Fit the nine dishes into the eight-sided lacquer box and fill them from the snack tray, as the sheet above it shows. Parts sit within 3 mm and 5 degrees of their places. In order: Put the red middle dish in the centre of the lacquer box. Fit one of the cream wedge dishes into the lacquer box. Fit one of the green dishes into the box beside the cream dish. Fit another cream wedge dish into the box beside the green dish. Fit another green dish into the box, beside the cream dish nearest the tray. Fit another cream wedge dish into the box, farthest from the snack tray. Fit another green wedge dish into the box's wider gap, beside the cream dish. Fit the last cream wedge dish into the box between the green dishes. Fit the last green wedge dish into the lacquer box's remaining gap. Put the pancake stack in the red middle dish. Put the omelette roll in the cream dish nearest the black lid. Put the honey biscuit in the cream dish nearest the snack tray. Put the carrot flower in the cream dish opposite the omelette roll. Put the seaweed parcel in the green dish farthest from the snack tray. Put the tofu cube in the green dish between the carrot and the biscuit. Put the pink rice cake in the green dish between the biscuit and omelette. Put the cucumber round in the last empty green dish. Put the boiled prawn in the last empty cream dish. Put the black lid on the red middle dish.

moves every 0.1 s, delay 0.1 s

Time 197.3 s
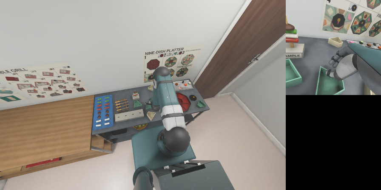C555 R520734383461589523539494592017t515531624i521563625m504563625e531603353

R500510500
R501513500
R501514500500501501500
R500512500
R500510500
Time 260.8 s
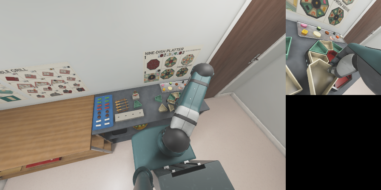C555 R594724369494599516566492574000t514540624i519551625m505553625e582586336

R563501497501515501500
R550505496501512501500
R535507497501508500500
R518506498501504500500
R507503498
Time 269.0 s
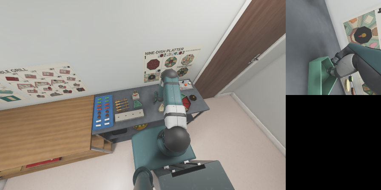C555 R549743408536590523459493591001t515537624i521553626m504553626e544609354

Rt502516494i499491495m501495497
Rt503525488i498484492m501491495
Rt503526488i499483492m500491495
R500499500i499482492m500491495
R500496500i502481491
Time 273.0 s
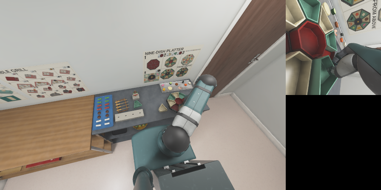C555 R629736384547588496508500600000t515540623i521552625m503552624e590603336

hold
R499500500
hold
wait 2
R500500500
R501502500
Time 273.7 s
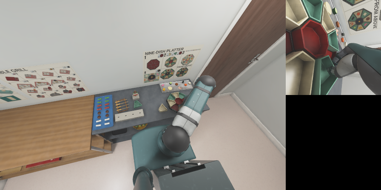C555 R629738384547588497508499600000t515540623i521552625m503552624e590605337

R501504500
R500506500
R500506500
R500505500
hold
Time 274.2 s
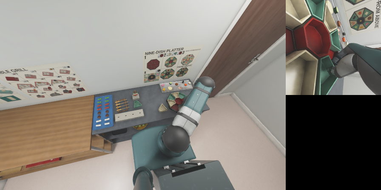C555 R629740384547588496508500600000t515540623i521552625m503552624e590607337

hold
hold
Rt500513495i500491496m501496498
Rt501500500i500499500m500499500
Rt500498500i500502500m500502500
Rt500497500i500504500m499504500
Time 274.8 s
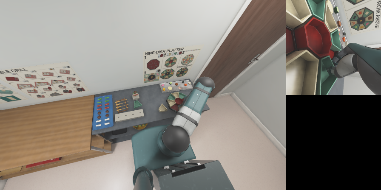C555 R629740384547588496508500600000t516538624i521553625m503552625e590608337

Rt499493500i500511500m500509500
R500500500t499492500i500509500m500509500
Rt500495500
Ri500501500m501503500
R500497500
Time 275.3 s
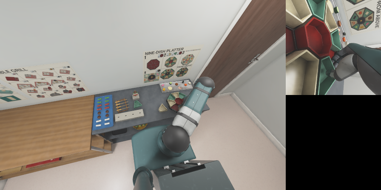C555 R629740384547588496508500600017t515530624i521563625m503562625e590608337

R500491500
R500486500
R500484500
R500487500
hold
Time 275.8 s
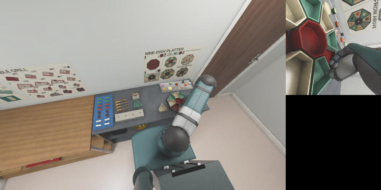C555 R629735384547588496508499600018t515530624i521563625m504563625e590603336

hold
hold
R494493499502502502500
R486486497505505504500
R471488493510511510500
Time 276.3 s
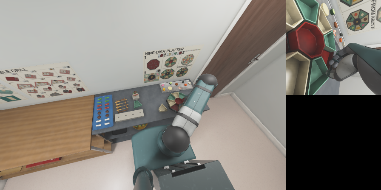C555 R628733384546589497510499600018t515530624i521563625m504563625e589601336

R457494489515516516500
R447498488517519520500
R444500487519520523500
R444500486519519524500
R444501486518518525500
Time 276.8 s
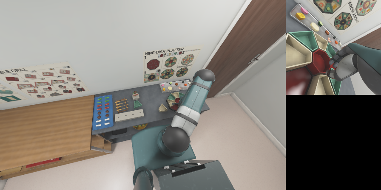C555 R605730379520597512539481590018t515530624i521563625m504563625e583596339

R445502486518517526500
R446502486517517526500
R448502487516515527500
R452504489514513525500
R462508491511510520500
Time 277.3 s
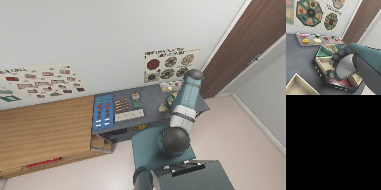C555 R577730373485590541573483566018t515530624i521563625m504563625e573602346

R474511494507506514500
R486509497504503508500
hold
hold
hold
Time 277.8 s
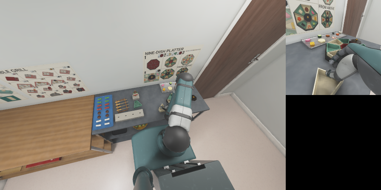C555 R564733370470579553582493556018t515530624i521563625m504563625e567611350

R500505500500500500500
R500510500
R500513500
R500513500
R500512500
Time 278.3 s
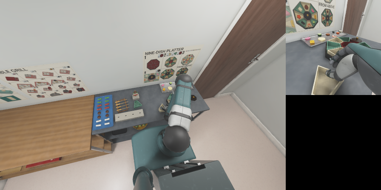C555 R564737371470579553582493556018t515530624i521563625m504563625e566615350

R500510500
hold
hold
hold
Rt500503500i500496500m500496500
hold
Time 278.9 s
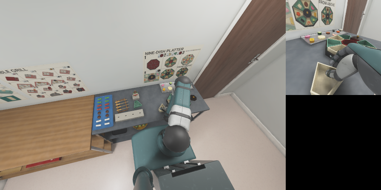C555 R564740371470579553582493556017t515530624i521562625m504563625e567619350

Ri500495500m500496500
Rt500503500i500495500m500496500
Ri500495500m500496500
Rt500503501i500495500m500496501
Rt500503501i500495500m500496501
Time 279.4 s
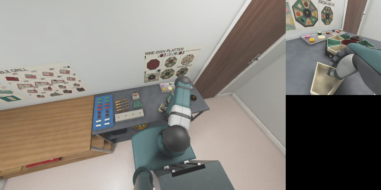C555 R564740371470579553582493556007t515534624i521556625m504557625e567619350

Rt500504500m500495500
Rt500505500
Rt500506498i500495498m500498499
Rt501517494i499488495m500495497
Rt503527488i498482491m501492495
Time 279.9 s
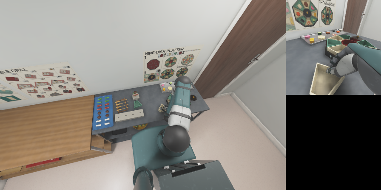C555 R564740371470579553582493556000t515537625i522552626m504552626e567619350

R500497499t503529486i497481490m501491494
R501492499i497480490m501490495
R501490499
Ri497481491
R500498500500500501500m499489494
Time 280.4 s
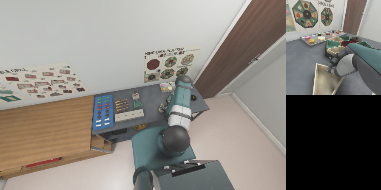C555 R564737370471579553582493556000t515539624i522550625m506552625e567616350

hold
hold
R500503500
R499506501
R499507501
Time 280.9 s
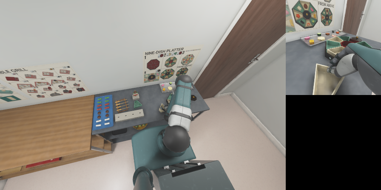C555 R564738370470579553583493556000t515539624i521550625m506552625e567616350

R500506500
Rt505528486
R500501500
hold
hold
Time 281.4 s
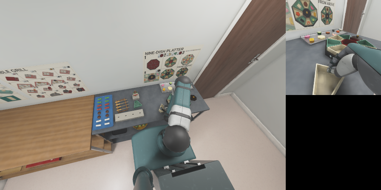C555 R564740371470579553583493556000t515539624i521551625m506552625e566618350

Rt503521491i499485493m499492496
Rt501507498i500495498m500497499
Rt500499500i502501500m501501500
Rt501497500i502503500m501504500
Rt500496500i501505500m501506500
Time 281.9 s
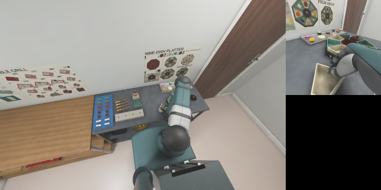C555 R564740371470579553583493556001t515536624i521553626m506553625e566618350

Rt500492500i500514501m500510500
Rt500494500i501510500m499508500
Rt500497500i500505500
Rm499501500
Rt500501500m499500500
hold
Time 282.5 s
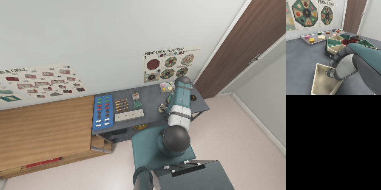C555 R564740371470579553583493556017t515531624i521563626m505563625e566618350

hold
R500500499
R499501498
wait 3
Rt500505500i500494500m500495500
hold
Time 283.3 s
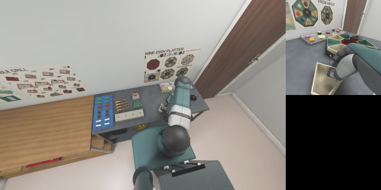C555 R564740370470579553583493556015t515532624i521562626m504562625e566619350

Ri500493499m500495500
Rt500504500i500493499m500495500
Rt500504500i500494500m500495500
Rt500504500i500495500m500495500
Rt500501500i500499500m500499500
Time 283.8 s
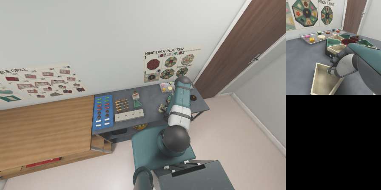C555 R564740370470579553583493556001t515537625i521553626m504554625e566619350

Rt501511496i500493496m500498498
Rt502522491i499486493m500494496
Rt503528486i498481490m500491495
R500497500500499499500t503526487
R500491500t503526488i498481491
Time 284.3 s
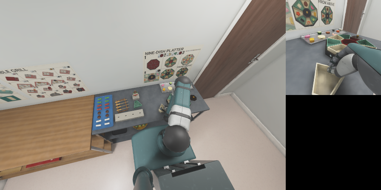C555 R564740370470579553582493556000t515540623i522552625m503553625e566619350

R500490500
R500494500
hold
hold
hold
R500492500
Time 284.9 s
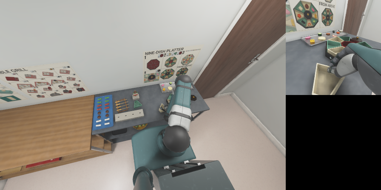C555 R564737370470579553582493557000t514540624i520552625m503553624e566616350

R500483500
R501474501
R506470502500501500500
R525475509500505499500
R545485515501509499500
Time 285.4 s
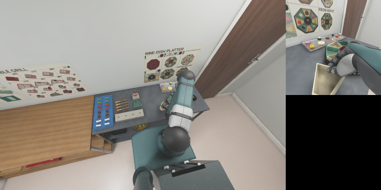C555 R569726372473580554584492554000t514540624i520552625m503553624e569603348

R558494519501512500500
R563499520501512500500
R564500520502512500500
R565500519502512500500
R566501518502512501500
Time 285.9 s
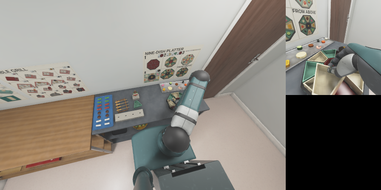C555 R596724382483578560592491537000t514540624i520552625m503553624e581600342

R566501518502511502500
R563501518503511502500
R560501517503510502500
R551502513503508501500
R540501509502506501500
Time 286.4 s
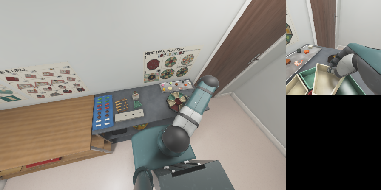C555 R631725393493574567598494518000t514540624i520552625m503553624e593605334

R522501504
hold
R502500498
hold
hold
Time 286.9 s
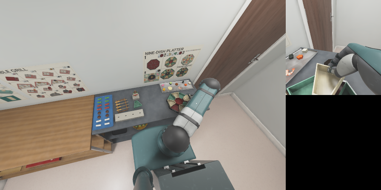C555 R637725394494574567599494515000t514540624i520552625m503553624e595606333

hold
R499505500501500500500
R499511500
R500516500
R500518500
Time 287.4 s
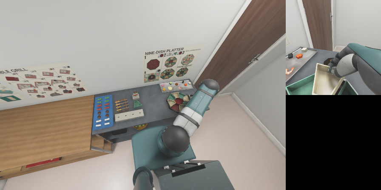C555 R636728394495573568599494515000t514540624i520552625m503553624e595609333

R500518499500500501500
R500514499
R500508499500500500500
hold
hold
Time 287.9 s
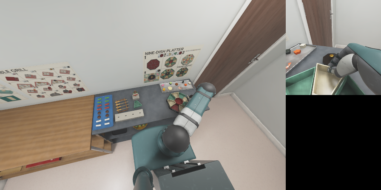C555 R636735394494573568599494514000t514540624i520552625m503553624e595616333

hold
hold
R501500501i500480490
hold
R501502500499500501500
R500504500
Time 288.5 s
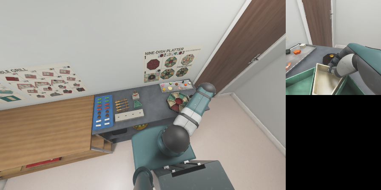C555 R637736394494574567599495514000t514540624i520552625m503553624e595616333

R500504500500500500500
R500504500
hold
hold
hold
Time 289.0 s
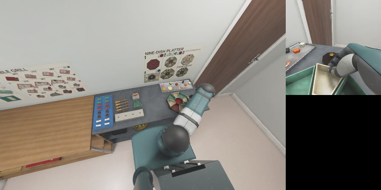C555 R637737394494574568599495514000t514540624i520551625m503553624e595618333

Rt501514495i500490496m501496498
Rt501500500i500499500m500499500
Rt500498500i500502500m500502500
Rt500497500i499504500m499504500
Rt500493500i500510500m500509500
Rt501492500i501510500m500510501
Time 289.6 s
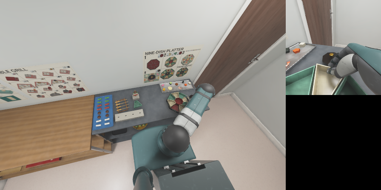C555 R637737394494574567599495514004t514536624i519555625m503555624e595618333

Rt501496500i501507500m500510501
Rm501503500
R500497500i501500500m501499500
R500490500
R500485500
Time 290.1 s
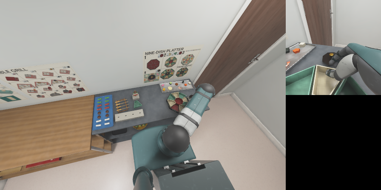C555 R637737394494574567599495514018t515531624i521563625m503564625e595617333

R500484500
R500488500
R500493500
hold
hold
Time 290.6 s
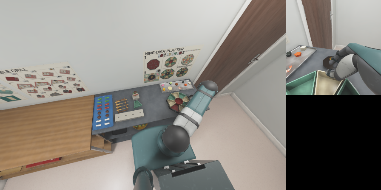C555 R637730394494574567599495514017t515531624i521563625m504563625e595611333

hold
R485500499497496498500
R470499497495491496500
R455498495493487493500
R444499493491484492500
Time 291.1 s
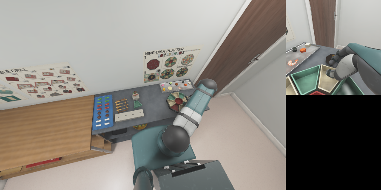C555 R626730392492578562596490525017t515531624i521563625m504563625e592608335

R437499493490481491500
R434499494490480491500
R432498494491479492500
R431499494492479492500
R430499494493478492500
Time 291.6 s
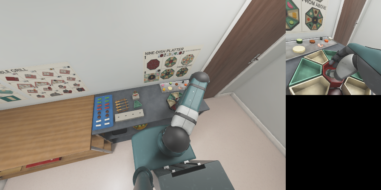C555 R593730387487589544579483559017t515531624i521563625m504563625e578601343

R430499493493478492500
R430499493494478493500
R430499493495477493500
R430500493495477493500
R430500492495477494500
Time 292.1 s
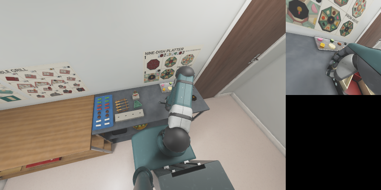C555 R559730382486595528547481586017t515531624i521563625m504563625e558598350

R430499492496477494500
R429499492497476494500
R429499492497476494500
R429499491497476494500
R429499491498476494500
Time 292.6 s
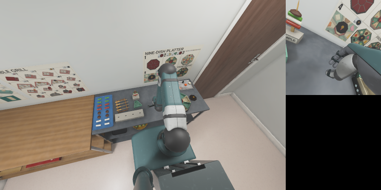C555 R524729378488598517505484599017t515531624i521563625m504563625e532595351

R429500491498476494500
R431500491499476494500
R435501491499478495500
R451507492499484496500
R468513495499490498500
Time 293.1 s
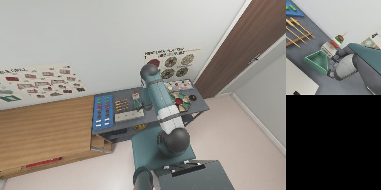C555 R495730374493599511468487594017t515531624i521563625m504563625e512593346

R484512497500495499500
hold
hold
hold
R499505501
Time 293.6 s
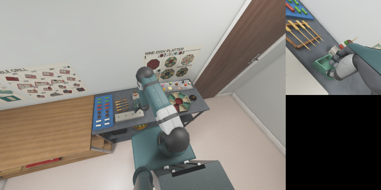C555 R490733372494599511462488591017t515531624i521563625m504563625e506597345

R498510501
R498513501
R499514500
R500512500
R500510500
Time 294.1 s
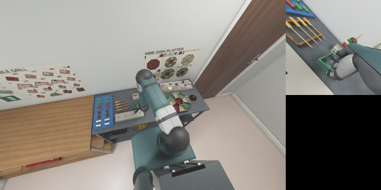C555 R489739373494599511462488591017t515531624i521563625m504563625e505602346

hold
R500502500
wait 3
Rt500504500i500496500m500495500
hold
Rt500504500i500495500m500495500
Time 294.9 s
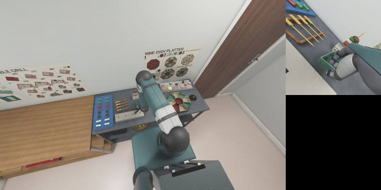C555 R489741373494599511462488591015t515532624i521562625m504562625e505604346

Rt500504500i500495500m500495500
Rt500504500i500495500m500495500
Rt500504500i500495500m500495500
Rt500504500i500495500m500495500
Rt500504499i499497499m500498499
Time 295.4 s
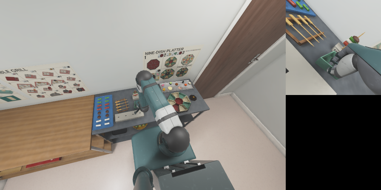C555 R489741373494599511462488591001t515538624i521554626m504554626e505604346

Rt501515494i499491495m501496497
Rt503525488i498485492m501493495
R500499500t503527486i499483491m501491495
R500492500t503526487i500482491m501490495
R500485500t504525488i502481491
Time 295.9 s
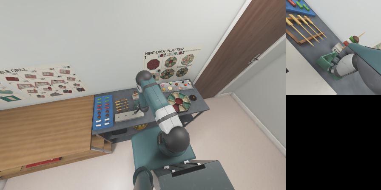C555 R489741373494599511462488591000t515541623i517553624m504552624e505603346

R500477500
R501471500500501500500
R508467499500502501500i498482492
R519469498500505501500
R537480496500509501500
